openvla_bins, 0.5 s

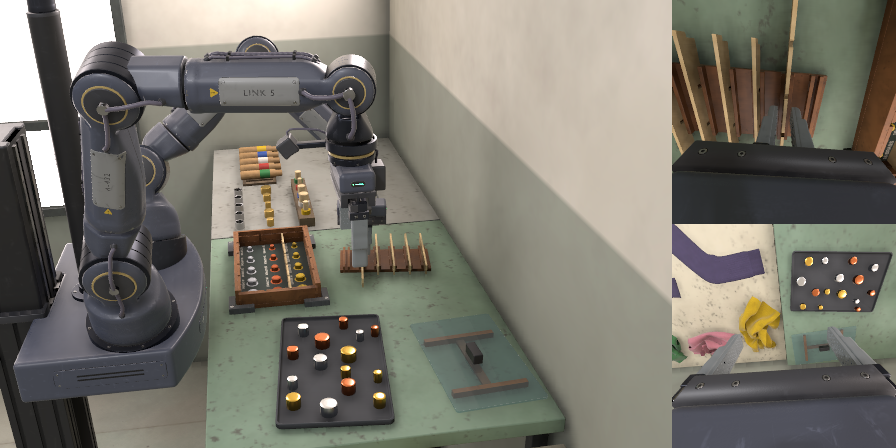R 24 21 1067, 3 90 43, -13 -42 90, 110. L 61 58 1749, 2 90 43, -100 1 3, 16. Base. Camera 840, -3 -90 -43

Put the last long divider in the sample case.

128 128 128 128 128 128 255 128 131 130 127 129 127 0 128 128 128
